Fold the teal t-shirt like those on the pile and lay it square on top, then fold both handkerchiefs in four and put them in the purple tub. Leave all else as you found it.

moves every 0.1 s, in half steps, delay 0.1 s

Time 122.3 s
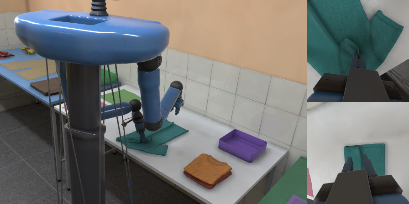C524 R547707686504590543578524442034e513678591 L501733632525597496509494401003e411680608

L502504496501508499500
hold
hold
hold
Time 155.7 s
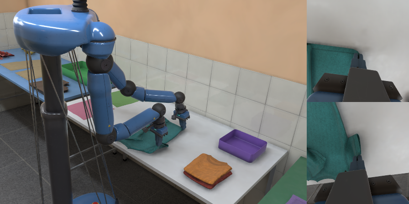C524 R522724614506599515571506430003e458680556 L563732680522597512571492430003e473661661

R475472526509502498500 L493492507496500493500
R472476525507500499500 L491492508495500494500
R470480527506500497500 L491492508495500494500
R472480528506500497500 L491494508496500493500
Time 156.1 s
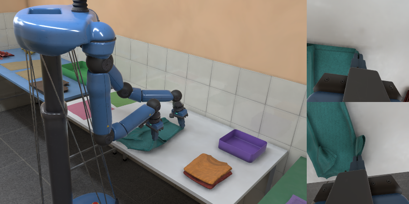C524 R517718619509597521570509430003e455680554 L562730681527596509570486430003e468664662

R472484528507500499500 L492496510496500493500
R470488530507500499500 L492496510495500494500
R469492531507500499500 L492496510495500494500
R469496531506500500500 L490500509495500494500
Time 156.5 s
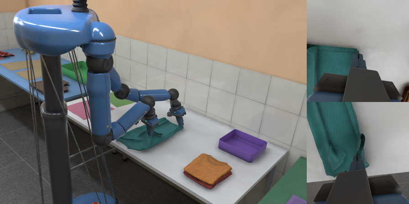C524 R510715626510596525571511430003e454680552 L560729683532595506570481431003e464667663

R467502529 L490502509495500494500
R467506529500500503500 L491500508495500494500
R470510530500500506500 L490500509495500494500
R470512530 L491502508493500495500
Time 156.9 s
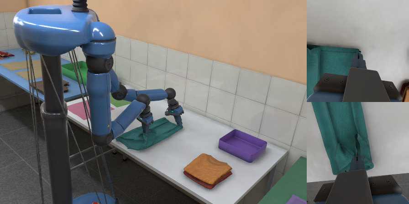C524 R503716633509596526570513430003e454680553 L558729685536593502569475432003e460669664

R470514530500498503500 L494504508493500495500
R470514530498498504500 L492504510496500496500
R472516528 L491502508496500496500
R472518528498500504500 L491502508493500495500
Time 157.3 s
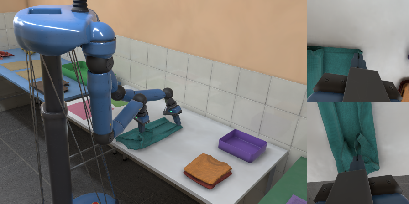C524 R496719639506596526570514430003e455680555 L556730687539592498568470433003e457670665

R472520528498500504500 L491504508493500495500
R473522527498500504500 L491506508496500496500
R475526526497498506500 L493508507496500496500
R478526523497498506500 L493508507496500496500
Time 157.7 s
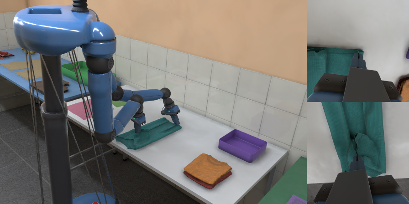C524 R490724645503597524570515430003e456680558 L554731689542590494566465434003e454671666

R481522520497500503500 L494506505496500496500
R484520515497500503500 L496506504
R488516511 L496504504499500499500
R493512507500500503500 L497504503499500499500
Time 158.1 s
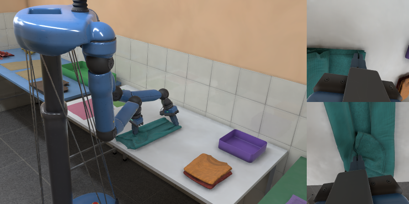C524 R486729649501598521570514430003e457679562 L553733690545589492566462435003e452672667

hold
R499500501
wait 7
R494502503 L497498503
R490504507 L494496505
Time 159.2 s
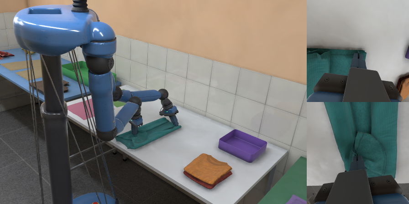C524 R486730650500598521570515430003e458679563 L553733691545589492565461435003e452672667

R490506509 L493498507
R490504509 L493498507
R494502505 L496498504
hold
